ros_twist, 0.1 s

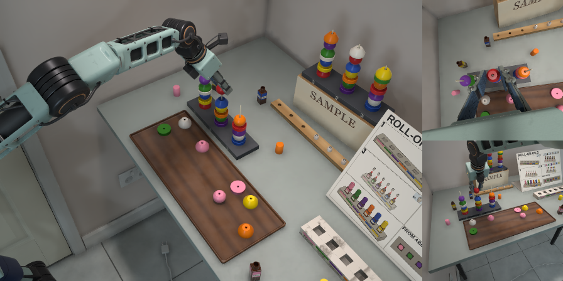R 836 62 180, 50 1 -87, 2 -100 0, 35. Camera 197 -749 1091, 39 53 -75, 80 -60 -1

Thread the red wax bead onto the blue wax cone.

twist: {linear: {x: 0.001, y: 0.000, z: -0.080}, angular: {x: 0.00, y: 0.00, z: 0.00}}
gripper: {position: 0.031}
